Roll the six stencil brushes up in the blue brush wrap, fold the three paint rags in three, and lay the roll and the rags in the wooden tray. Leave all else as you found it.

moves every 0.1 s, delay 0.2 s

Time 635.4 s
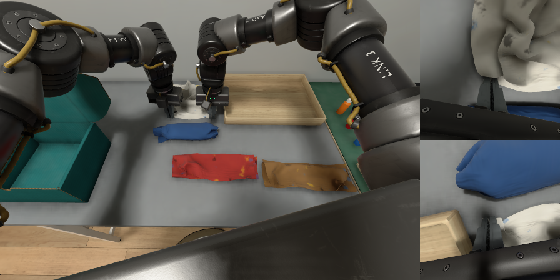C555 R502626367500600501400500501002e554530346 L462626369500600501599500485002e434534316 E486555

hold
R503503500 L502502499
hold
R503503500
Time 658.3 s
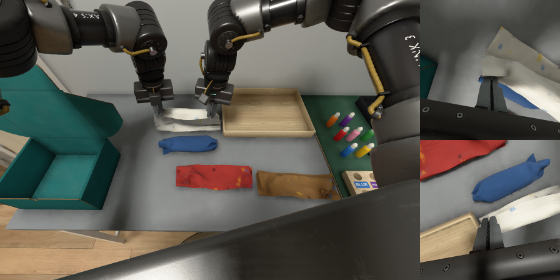C555 R500613355489599500402489517002e564521344 L454614358490600500597509524002e425522313 E486555

R500507516499500499500 L500507517499500498500
R500508519 L500508520499500497500
R500509520499500498500 L500509521500500497500
R500509520500500498500 L500509520500500497500
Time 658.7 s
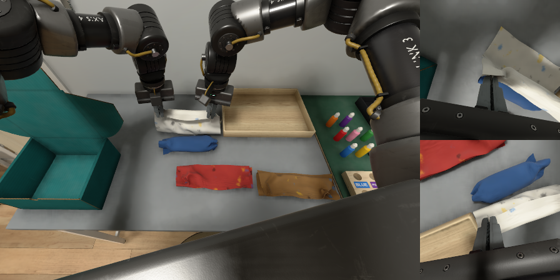C555 R500615359489599499402490517002e562523344 L454616362492600499597508524002e428526314 E486555

R500510520500500498500 L500509520500500497500
R500510520501500498500 L499510520500500497500
R500511519501500497500 L499511520501500497500
R500511519 L500512519502500497500
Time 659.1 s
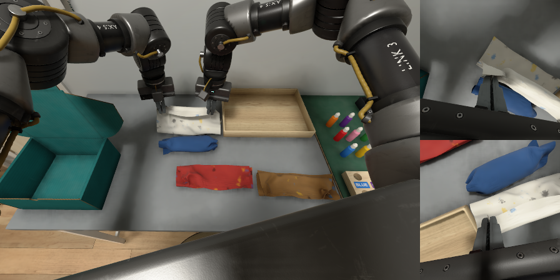C555 R500619367492600498402492517002e557526345 L455620370496600498597504524002e435532316 E486555

R500512517502500498500 L500512517502500497500
R500511516502501498500 L500511515502500497500
R500509513502500498500 L500510512502500497500
R500507510502500498500 L500507510502500498500
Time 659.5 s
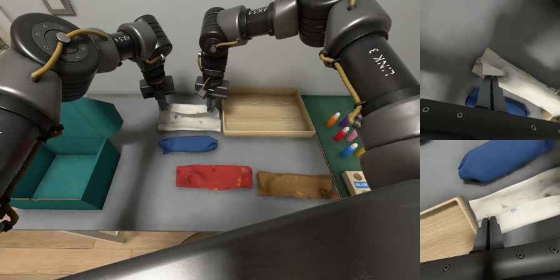C555 R500623374495600500402495517002e552530345 L455625377501600500597499524002e441540317 E486555

R500504505
L500501502
R500500500
hold
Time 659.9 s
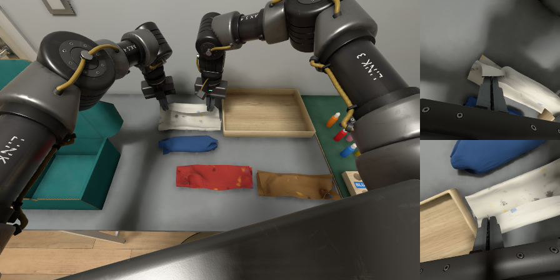C555 R500626378497600501401497517002e549531345 L455627381503600502597497524002e442543316 E486555

hold
hold
hold
hold
R501504497 L500504497
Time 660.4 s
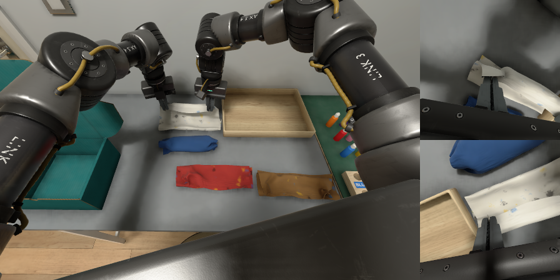C555 R500626378497600502401497517002e549531345 L455627381503600502597497524002e442543317 E486555

R500509495501500500500 L500510495501500500500
R500515492 L500515492
R499517490501500499500 L500517490502500500500
R500518488502501499500 L500517488
R500517487502500499500 L500515487502500501500
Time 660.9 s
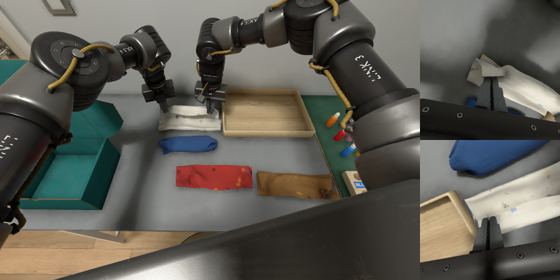C555 R500630376497600503401497517002e550534346 L454631378503600503597497524002e436544317 E486555

R500515488e501506501 L500513487
R501513489501500499500e497503500 L501511488
R501510490e498503500 L500509490
R500509491 L500508491500500501500
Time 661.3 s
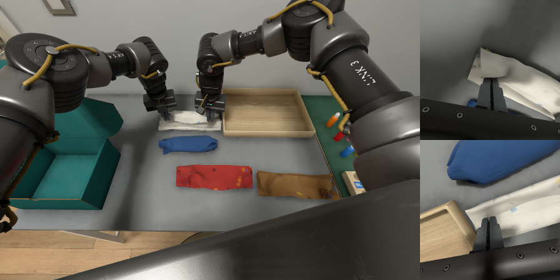C555 R500637371498600505401498517002e550537346 L454638373502600505597497524002e429545317 E486555

R500507492 L500506493
R500505494 L500505494
hold
hold
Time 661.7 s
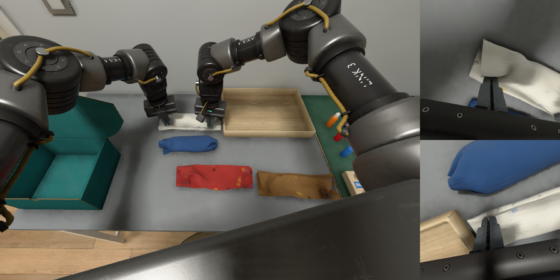C555 R500640368499600505401498517002e550539346 L455640370501600505597498524002e427545317 E486555

R500500500500500499500
hold
hold
R500496498 L500497498
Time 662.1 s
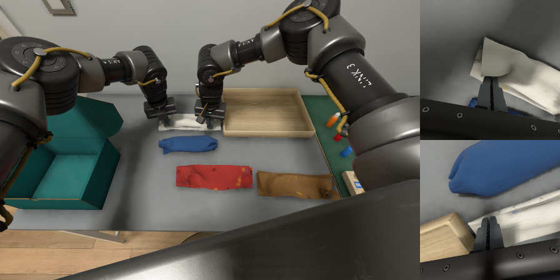C555 R500641367500600505401499517002e549539346 L454641370501600505597498524002e426545317 E486555

R500494496 L500494495
R500494494 L500493492
R500497493 L500496491
R500501495 L500501494
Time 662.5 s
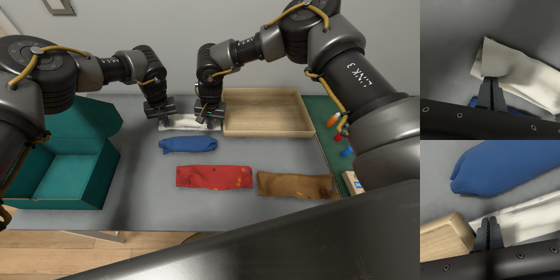C555 R500639366500600505401499517002e550538346 L454640368501600505597498524002e424543316 E486555

R500505498 L500506497
R501507500 L500507500
R500506502 L500505502
L500502502
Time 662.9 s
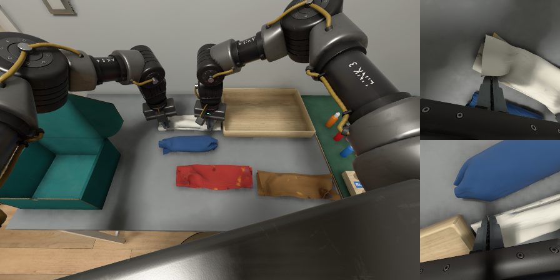C555 R500640365500600505401499517002e550538346 L455640366501600505597498524002e423544316 E486555

hold
hold
R501499499
R501494500 L500495500
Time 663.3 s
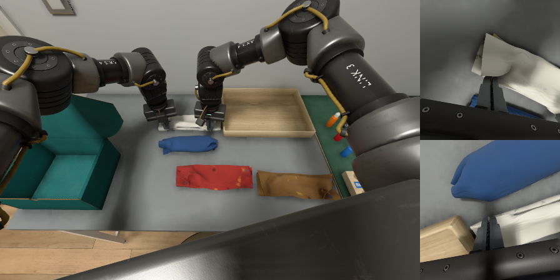C555 R500641365500600505401499517002e550539346 L455641367501600505597498524002e424545316 E486555

R501489501 L499489500
R501486500 L498485499
R501487497 L498486497
R501491495 L499491495
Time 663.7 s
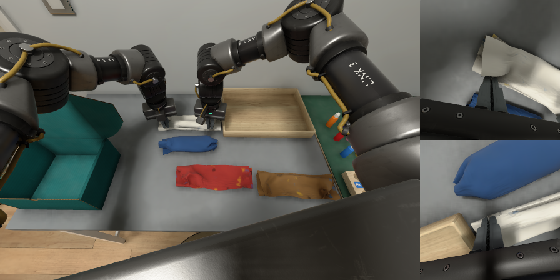C555 R500638365500600505401499517002e551537346 L454638367501600505597498524002e423542316 E486555

R501496494 L500496494
R501499496
hold
hold
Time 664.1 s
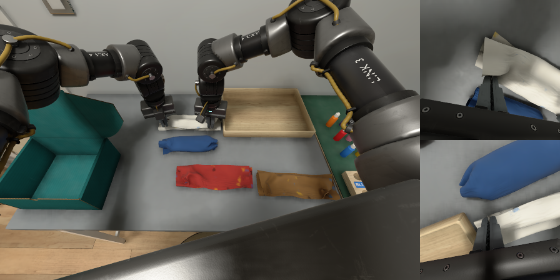C555 R500635363500600505401499517002e552535346 L454636365501600505597498524002e421540316 E486555

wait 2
R500503501 L499504501
R500507503 L499507503
R500510504 L500510504
R501510505 L500509506
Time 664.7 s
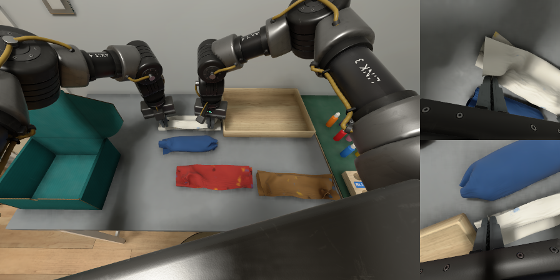C555 R500637364500600505401499517002e551536346 L454637366501600505597498524002e421541316 E486555

R501508505 L500508505
R500506505 L500506505
R500504505 L499504504
R500503503 L499503504
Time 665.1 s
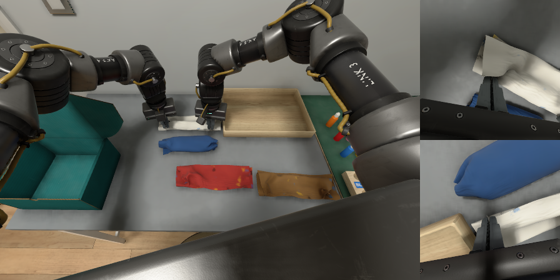C555 R500640366500600505401499517002e551539346 L454640368501600505597498524002e424544316 E486555

R500502502
hold
hold
L500500499
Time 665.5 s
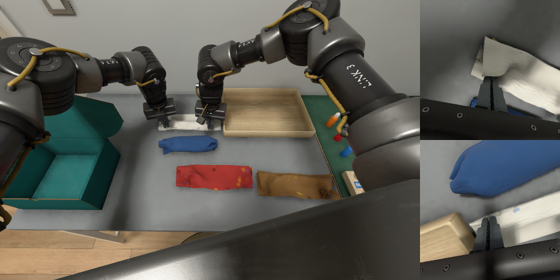C555 R500641367500600505401499517002e550540346 L454641369501600505597498524002e425545317 E486555

hold
R502500500500500500532 L499500500500500500532
R504499499 L497500499
R505499499 L495500499
R505499499 L495499498
R505499499 L495499498
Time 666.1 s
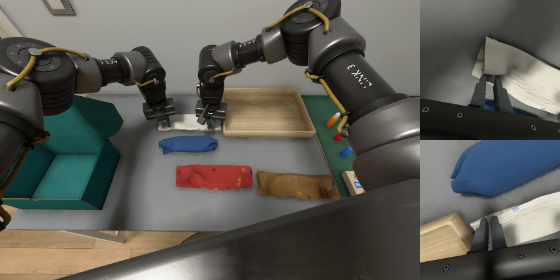C555 R501641367500600505401499517022e551539347 L453641368501600505597498524029e424545316 E486555

R505499499 L495499499
R504498499 L496498499
R502495499 L498495499
R500489499 L499489499
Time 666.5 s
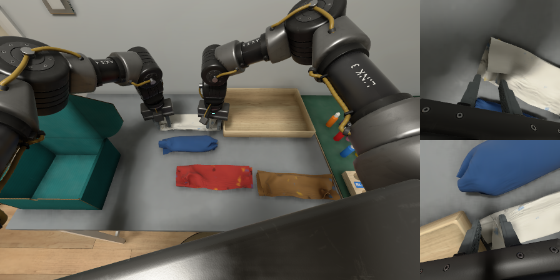C555 R503641366500600505401499517034e553539347 L451641368501600505597498524034e422545316 E486555

R500483499 L500483499
R500479499 L500478498
R500476498 L501476498
R500476498e502480497 L500476498
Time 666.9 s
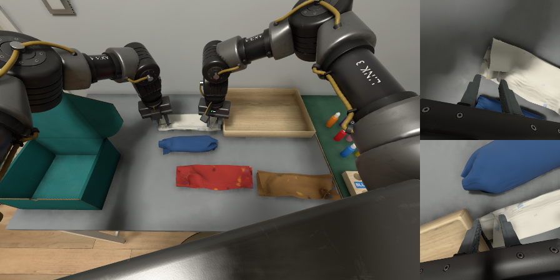C555 R504636366500600505401499517034e555535346 L451636368501600505597498524034e420540316 E486555

R500478498 L500479498
R500484499 L500484499
hold
L500498500
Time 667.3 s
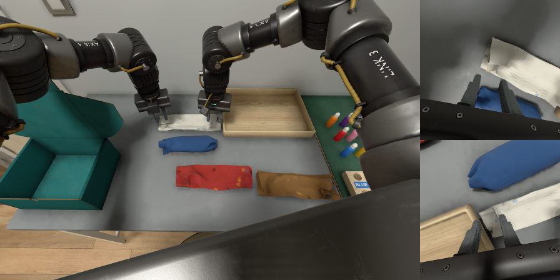C555 R504627365499600505401499517034e556528345 L451627367501600505597498524034e419535315 E486555

hold
hold
R500500498500503501540 L500500498500497500540
R500500497500506501540 L501501497500495501540
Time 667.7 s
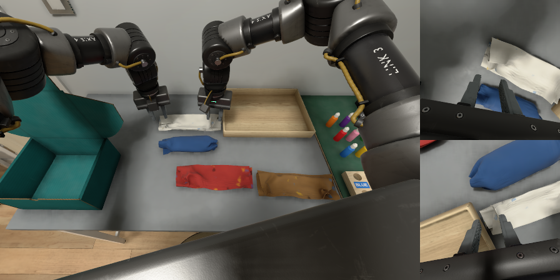C555 R504626365500600505401499517034e556528345 L451626367501600505597498524034e419534315 E486555

R500501496499510502540 L501501496499492501540
R499501495499512502539 L502502495499490501538
R499502494499514503500 L501502494498488501500
R499502493498516503500 L502502493498486501500
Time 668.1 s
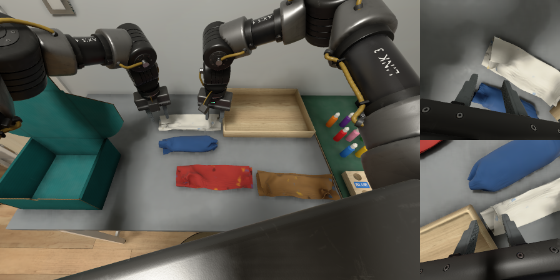C555 R504626364498600504404497527058e558529346 L451627366500600504595499532060e419535315 E486555

R499502492498518503500 L502502492498485502500
R500502492498518503500 L502503492499485502500
R500502492498518503500 L502503492499486502500
R500502493498518503500 L502502493499485502500
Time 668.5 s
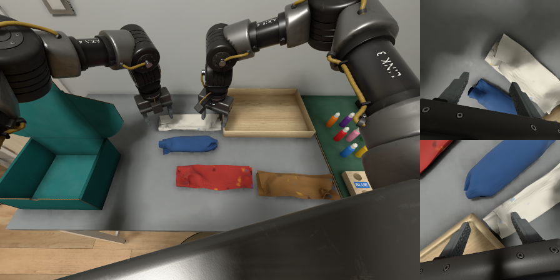C555 R503627361495600503412494548075e561532346 L452628363497600502587502549076e420537315 E486555

R499502493497517503500 L502502493498485502500e506501501
R499502492497517503500 L502502493499486502500e508497501
R499502492497518503500 L502502492499486503500e507494500
R499502492497518503500 L502501492499486503500
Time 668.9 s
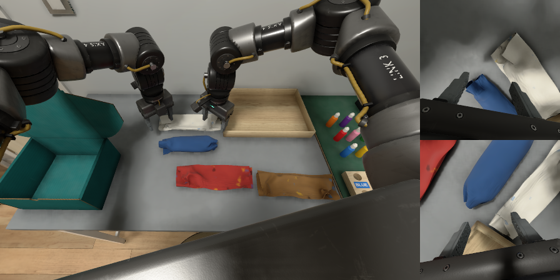C555 R503628359491600501427493568075e564535347 L453629360494600499575505566076e422537316 E486555

R499503492497517503500 L501502492499485502500
R499503492497517502500e506504500 L502502493499485502500e504500501
R499502493497518502500 L502503492499486503500e506496500
R499502493496518502500 L502502492500486503500e506496500
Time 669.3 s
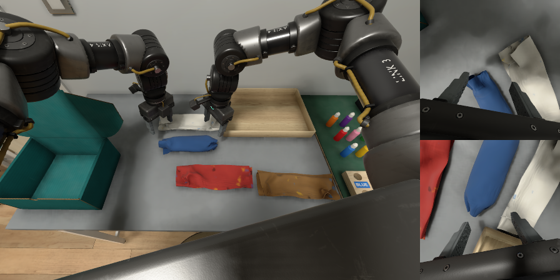C555 R503629355487599500446493584075e567538347 L453629357491600497559508580076e424537316 E486555

R500502492496517503500 L502502492500486503500
R500502493496517502500 L502502493500486503500
R499502493496516502500 L502502494499487503500e507497500
R499502494496514502500 L501502494499488503500e506496500
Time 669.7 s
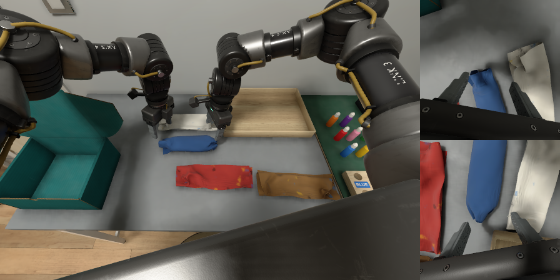C555 R502629353484599499469496595075e570540347 L454630354488599494542510590076e426536316 E486555

R500501494497512502500 L501501494500490502500
R500501495498511501500 L502501495500491502500
R499501496498510501500 L501502496500492502500
R499501497498508501500 L501501497500493502500e504499500
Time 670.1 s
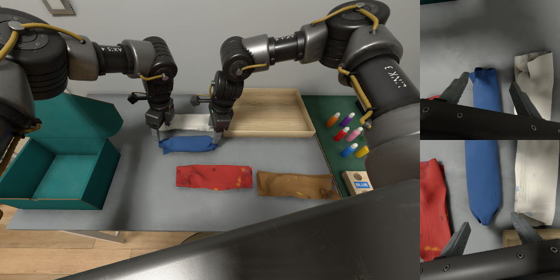C555 R502631350481598497488501599075e572543347 L455631352486599492527512596076e428536316 E486555

R500501497498506501500 L501501497500495501500
R500501497498504501500 L501500497500497501500e502493499
R500500499499503500500 L500500498500498500500
hold
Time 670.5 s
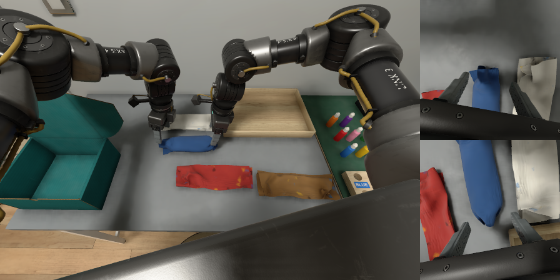C555 R502631349480598497498503600075e574544346 L455631350484598491518512598076e429535316 E486555

hold
hold
hold
R500507498501499500500 L500507498502500500500
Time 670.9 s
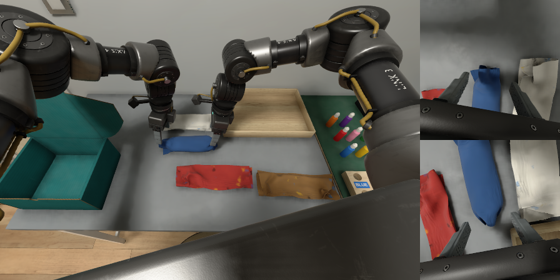C555 R502631349480598496500504600075e574544346 L455632350485598490517512598076e429535316 E486555

R500515497 L500515497503500500500
R499520497502500500500 L500520496504500500500
R499519499 L500519497504500499500
R500518498 L501517497504500499500
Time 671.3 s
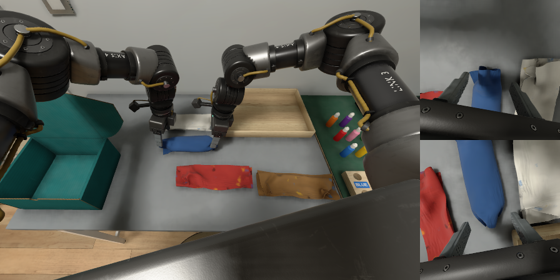C555 R502636348480598498500502600075e573547347 L455636349485599494517509598076e428538316 E486555

R500515498501500500500 L501515497503500499500
R500513498 L501513498502500500500
R500510499501500500500e498505500 L499511499502500500500
R500508500e499502500 L500509499
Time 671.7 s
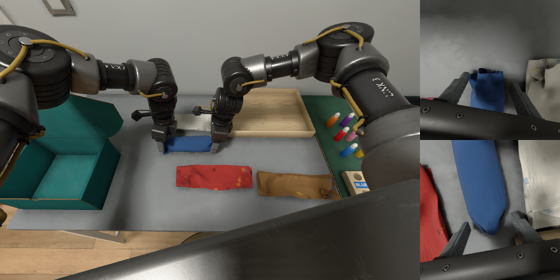C555 R502642348480598499500501600075e572552347 L455643348486599498517505598076e425542316 E486555

R500506500 L500507499501500500500
R500504500
L500501500
hold
